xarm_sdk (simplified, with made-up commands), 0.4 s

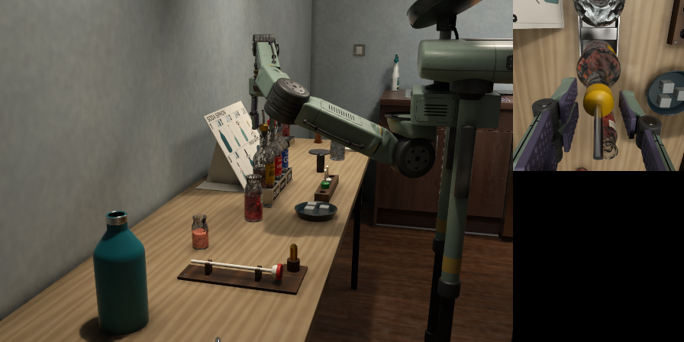R 675 -191 261, 0 0 -100, -100 2 0, 41. Base. Camera 257 1450 558, 25 -93 -26, -97 -26 0
arm.set_servo_cartesian([674.8, -191.3, 261.1, -179.9, 0.2, -90.9])
arm.set_gripper_position(289)
base.move(0.0, 0.0, 0.0)

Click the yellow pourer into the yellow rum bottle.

arm.set_servo_cartesian([673.1, -191.6, 322.8, -179.9, 0.1, -86.7])
arm.set_gripper_position(572)
base.move(0.1, -0.1, 0.0)
